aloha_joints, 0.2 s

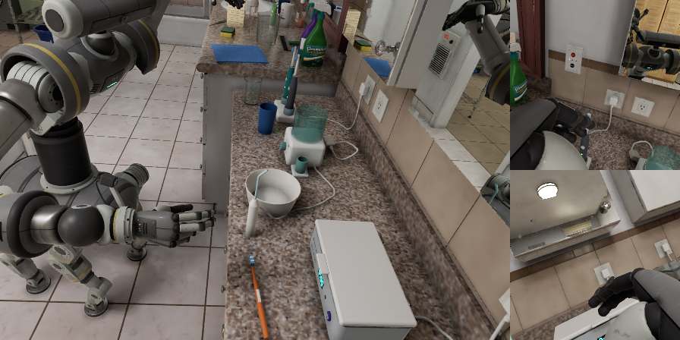R joints 35 71 7 105 131 -14 5, 729 -366 168, 51 82 -26, 84 -41 36, 58, tips 13 4 105, 20 74 105, 5 74 105, -8 34 55, -18 33 50. L joints 51 116 44 131 98 -83 127, 542 242 415, 61 -44 -66, -57 -82 2, 81, tips 13 10 103, 18 -89 104, 3 -89 105, -11 -90 102, -24 -88 86. Torso joints 96. Camera 925 -796 626, -18 78 -59, 95 29 10
[0.897, 2.032, 0.769, 2.289, 1.717, -1.443, 2.219, 1.00, 0.013, 0.010, 0.103, 0.018, -0.089, 0.104, 0.003, -0.089, 0.105, -0.011, -0.090, 0.102, -0.024, -0.088, 0.086, 0.611, 1.238, 0.117, 1.831, 2.294, -0.242, 0.093, 0.71, 0.013, 0.004, 0.105, 0.020, 0.074, 0.105, 0.005, 0.074, 0.105, -0.008, 0.034, 0.055, -0.018, 0.033, 0.050, 0.096]

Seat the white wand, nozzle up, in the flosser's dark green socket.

[0.899, 2.033, 0.770, 2.288, 1.719, -1.444, 2.218, 1.00, 0.013, 0.010, 0.103, 0.018, -0.089, 0.104, 0.003, -0.089, 0.105, -0.011, -0.090, 0.102, -0.024, -0.088, 0.086, 0.949, 1.242, -0.229, 1.739, 2.091, -0.306, 0.281, 0.72, 0.013, 0.004, 0.105, 0.020, 0.074, 0.105, 0.005, 0.074, 0.105, -0.008, 0.034, 0.055, -0.018, 0.033, 0.049, 0.095]
